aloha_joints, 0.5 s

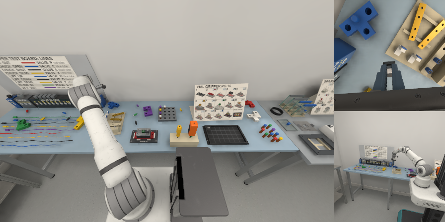R joints 56 60 51 0 69 83, 468 -597 120, 0 1 -100, -66 76 0, 9. Torso joints 525. Base. Head -90 46. Camera -78 69 737, 0 -70 -72, -100 0 0
[0.972, 1.051, 0.888, 0.002, 1.207, 1.455, 0.08, 0.525, 0.000, 0.000, 0.000, -1.571, 0.800]

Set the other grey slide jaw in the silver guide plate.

[0.972, 1.049, 0.890, 0.002, 1.207, 1.454, 0.00, 0.525, -0.010, 0.000, 0.000, -1.569, 0.800]
